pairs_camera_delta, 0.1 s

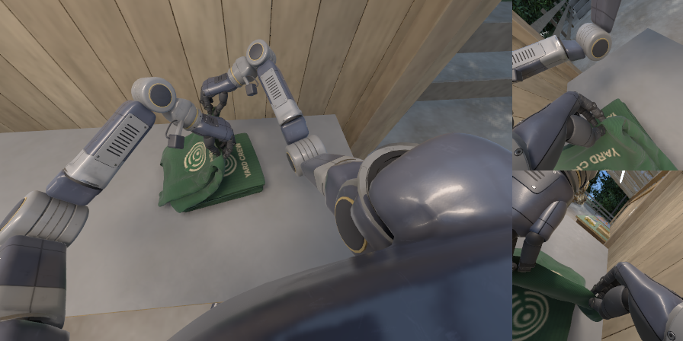R -152 -201 656, -29 53 80, -95 -7 -30, 2, tips 16 35 124, 22 51 126, 1 51 126, -13 48 122, -28 49 109. L -103 -52 576, -4 54 84, -97 19 -17, 2, tips 15 -38 124, 25 -54 125, 3 -56 125, -12 -51 122, -28 -51 109. Base. Head -28 58. Camera 688, 0 -53 -85

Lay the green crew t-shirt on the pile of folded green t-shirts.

R: position x=+15 y=+5 z=+17 rotation rx=+0.1 ry=-0.5 rz=+0.4 grip=-2 thumb thumb_x=+4 thumb_y=+39 thumb_z=-20 index index_x=-4 index_y=-25 index_z=-12 middle middle_x=+3 middle_y=-11 middle_z=-7 ring ring_x=+0 ring_y=-1 ring_z=+0 little little_x=+0 little_y=+1 little_z=+0 | L: position x=+14 y=+5 z=+15 rotation rx=-0.1 ry=-1.1 rz=+0.7 grip=-2 thumb thumb_x=+5 thumb_y=-36 thumb_z=-19 index index_x=-6 index_y=+18 index_z=-9 middle middle_x=+1 middle_y=+11 middle_z=-6 ring ring_x=+0 ring_y=+2 ring_z=-1 little little_x=+0 little_y=+0 little_z=+0 | base forward=+0 left=+0 turn_left=+0.0 | head pan=+0.1 tilt=+0.0
